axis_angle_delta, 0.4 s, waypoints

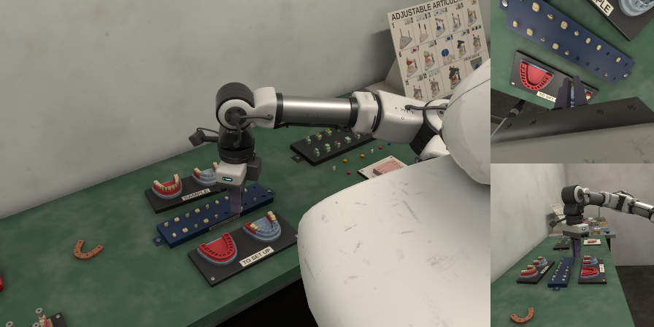R 651 108 63, 0 0 -100, 81 -59 0, 7. Base. Camera -19 338 689, 75 -28 -60, -36 -93 -1

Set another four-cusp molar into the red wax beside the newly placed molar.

position: -1.4 -0.8 -0.2; rotation: 0.00 0.01 -1.00 17.7; gripper: 0.0
base: 0.0 -0.1 0.0
